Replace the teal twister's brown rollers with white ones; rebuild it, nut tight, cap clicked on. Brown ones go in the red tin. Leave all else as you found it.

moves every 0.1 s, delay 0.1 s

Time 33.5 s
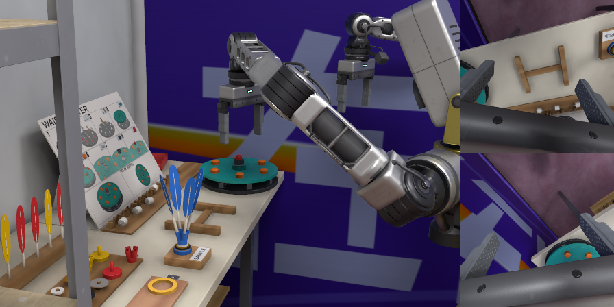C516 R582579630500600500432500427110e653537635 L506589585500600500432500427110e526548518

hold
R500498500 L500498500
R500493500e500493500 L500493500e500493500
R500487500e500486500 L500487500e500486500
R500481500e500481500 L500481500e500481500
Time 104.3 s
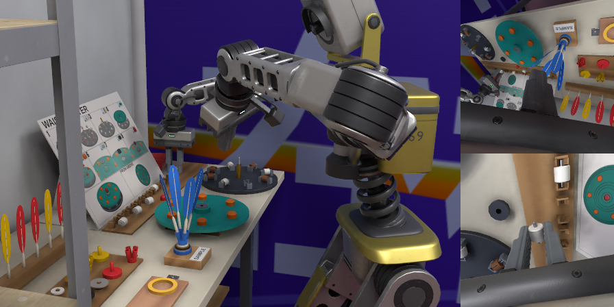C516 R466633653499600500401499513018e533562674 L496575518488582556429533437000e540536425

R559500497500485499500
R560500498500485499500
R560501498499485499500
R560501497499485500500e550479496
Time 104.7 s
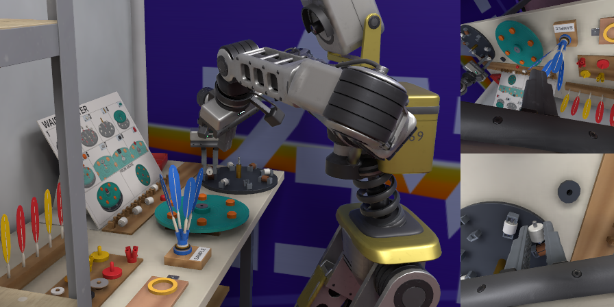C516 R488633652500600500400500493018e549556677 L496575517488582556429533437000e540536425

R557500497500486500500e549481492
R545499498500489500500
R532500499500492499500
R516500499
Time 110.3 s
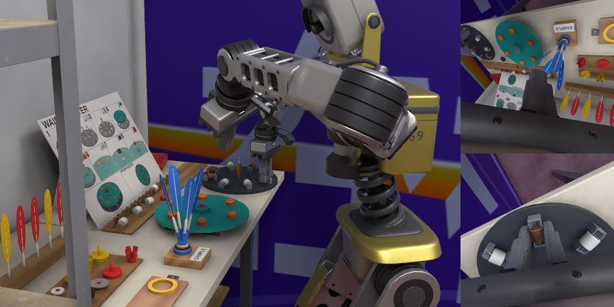C516 R526640662500600500452500412018e582540668 L496575518488582556429533437000e540536425

R493469504500507501500e515496492
R485466508500513502500e510498494
R471468517500525504500e500503501
R459473524499537507500e487510508
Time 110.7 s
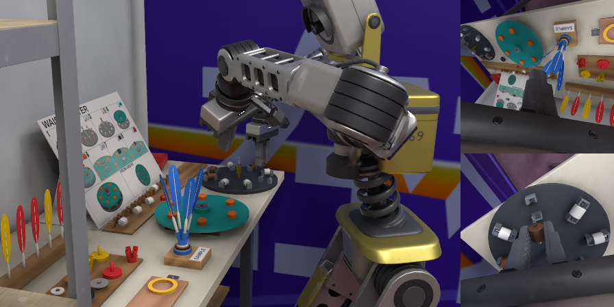C516 R519626666497600500434498425018e586540666 L496575517488582556429533437000e540536425

R451482528497543508500e479511513
R449490529496545508500e471514515
R448498530495546508500
R448504530494546509500
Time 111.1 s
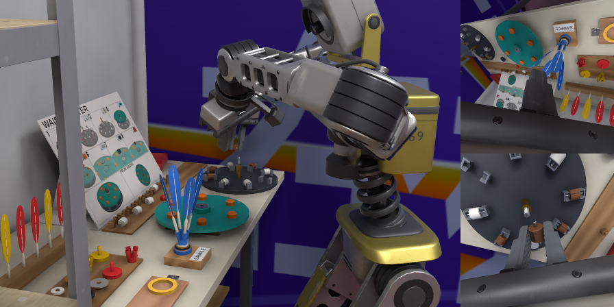C516 R497620678485599500403485483018e574545673 L496575517488582556429533437000e540536425

R448510530492545509500
R448513530491545509500
R449515530490545509500
R449515530489544509500
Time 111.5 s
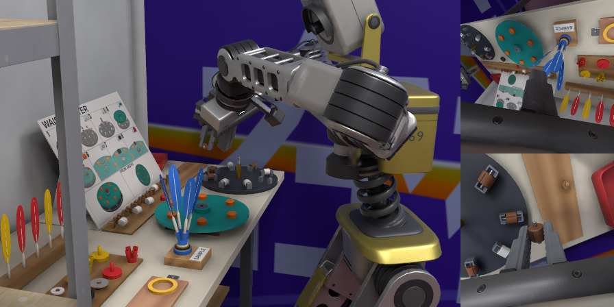C516 R475625691473596500417476550018e557552677 L496575517488582556429533437000e540536425

R449514530487544509500
R448513530486544509500
R449511530485543509500
R452508529485540508500
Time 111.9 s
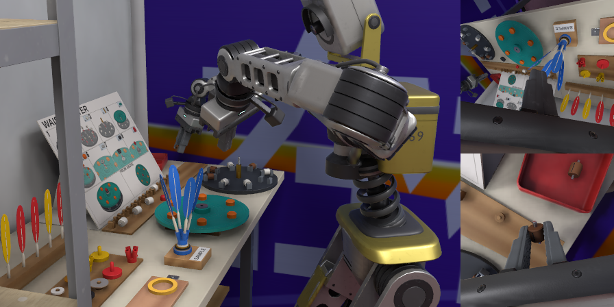C516 R452631704461592501469486594018e538561675 L496575517488582556429533437000e540536425

R461505524487533507500
R471503518491524505500
R485501510496512503500
R496500503499504501500
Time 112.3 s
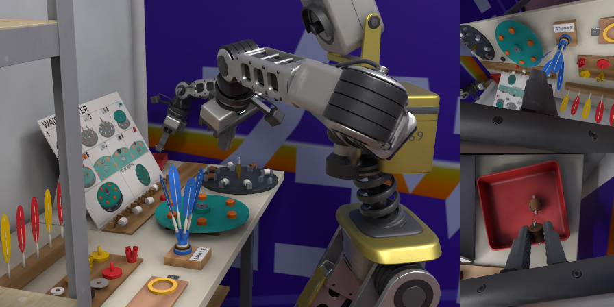C516 R440632712455589502506500600018e522568670 L496575517488582556429533437000e540536425

R500500502
hold
hold
R500508500500500501500
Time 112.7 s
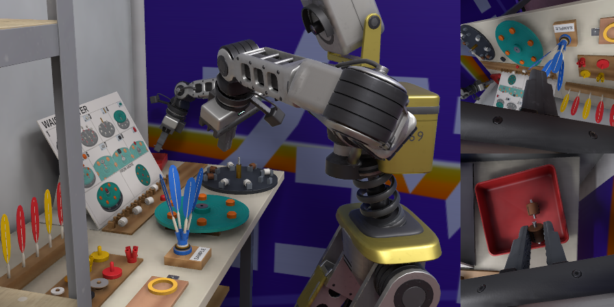C516 R440632712455589503507500600018e522568670 L496575517488582556429533437000e540536425

R499516500500500502500
R499521500
R499521500
R500517500
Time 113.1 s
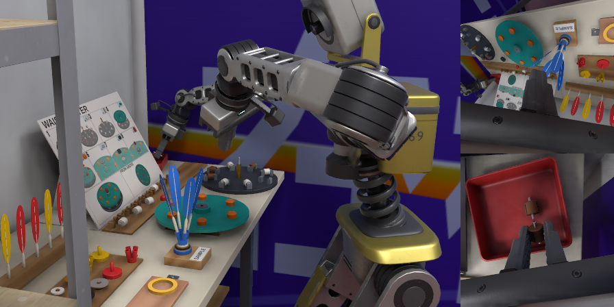C516 R439640712453588503507500600018e520572668 L496575517488582556429533437000e540536425

R500511501
R500505500
R500501500500500500510
R500500500500500500509
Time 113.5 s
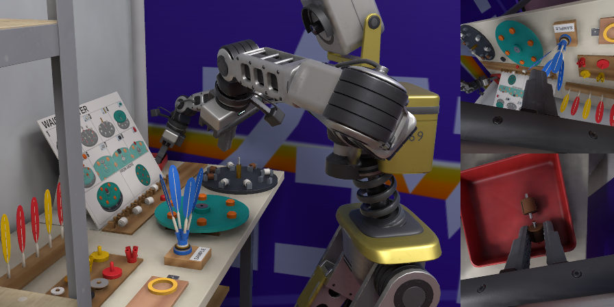C516 R439643712453588503507500600029e518574667 L496575517488582556429533437000e540536425

R500500500
hold
hold
hold
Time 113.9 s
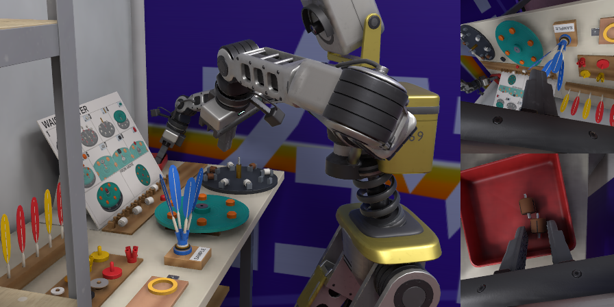C516 R439643712453588503507500600027e518574667 L496575517488582556429533437000e540536425

hold
R500489500
R500478500
R502472498501499500500
R504472493502497499500
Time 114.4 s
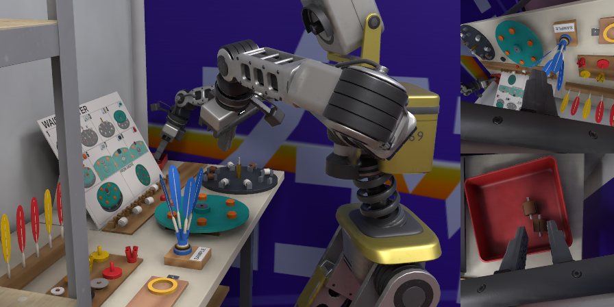C516 R439635712453588503506500600027e522570670 L496575517488582556429533437000e540536425

R511481479504491496500
R519491465506485493500
R522495457508481492503
R522496449509477491500
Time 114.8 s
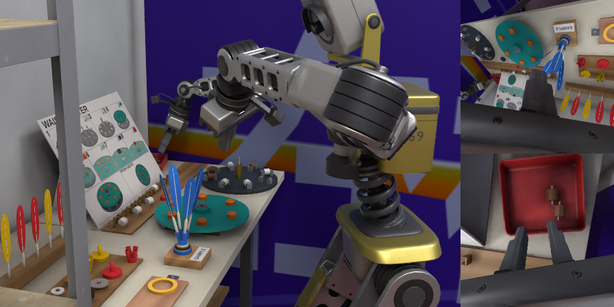C516 R446629699460592503486491599030e535563675 L496575518488582556429533437000e540536425

R520498443509473489500
R515499440508470488500
R510500439507469487500
R503503439506467487500
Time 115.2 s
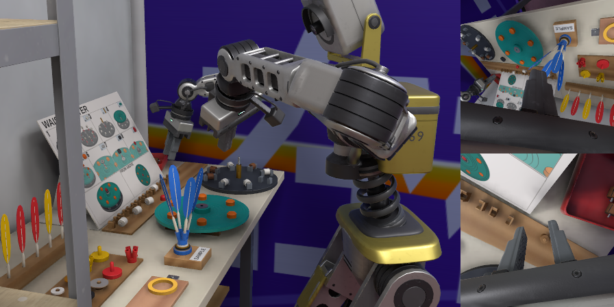C516 R453629673476597502444485582030e537561675 L496575518488582556429533437000e540536425

R496505440505466487503e466508491
R488507443504466487500e458508485
R483508448503468488500e454508480
R484509460501475491500e461509480
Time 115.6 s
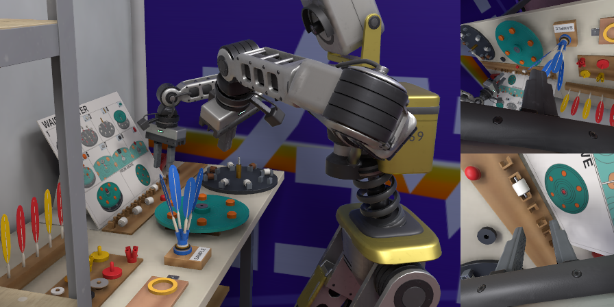C516 R449632649494600501410495543033e520565669 L496575517488582556429533437000e540536425

R488506474500484494500
R494503488499492497500
hold
hold
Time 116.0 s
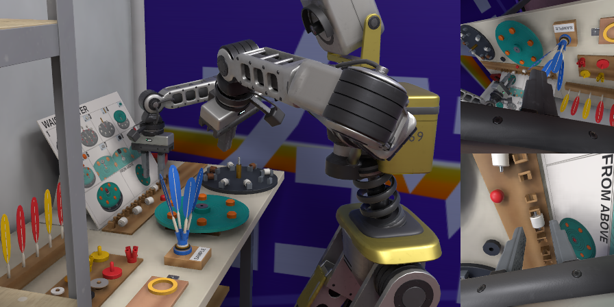C516 R445633642500600500404500528033e513567665 L496575517488582556429533437000e540536425

R500511500500500500497
R500522500500499500500
R500524501
R500519501
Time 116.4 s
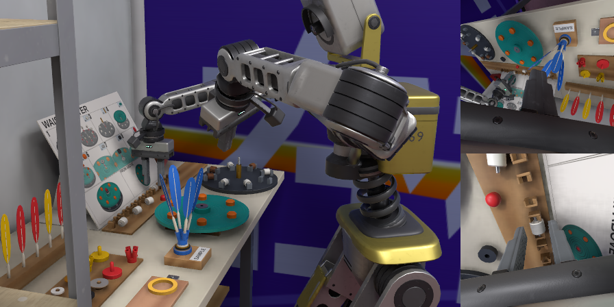C516 R445640642500600500404500528030e512569664 L496575517488582556429533437000e540536425

R500511500
hold
hold
R500500500500500500470
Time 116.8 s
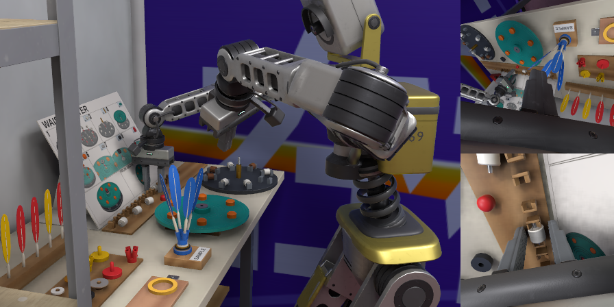C516 R445643642500600500404500527030e512570664 L496575517488582556429533437000e540536425

hold
hold
hold
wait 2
R500488500
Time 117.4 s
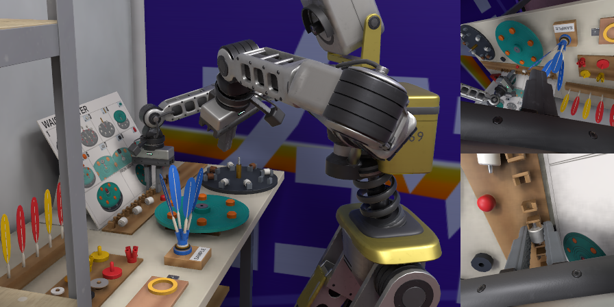C516 R445643642500600500404500528018e512570664 L496575517488582556429533437000e540536425

R503477501500502500500
R515476504500510500500
R529482507500519500500
R545491511500528500500
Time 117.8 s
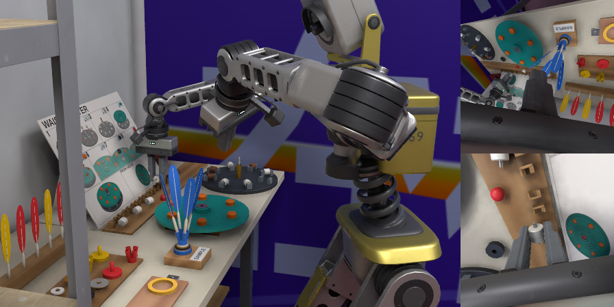C516 R452634644500600500409500541018e519566668 L496575517488582556429533437000e540536425

R556498514500535500500
R561500515500539499500
R561500515499540499500
R561500515499539499500
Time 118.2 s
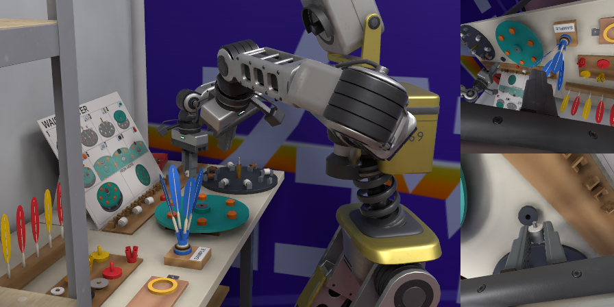C516 R477633650499600500445500584018e542560676 L496575518488582556429533437000e540536425

R562500515500539499500
R561500515500539499500e558479497
R560500515500539500500e560481491
R560500515500539500500e561479485
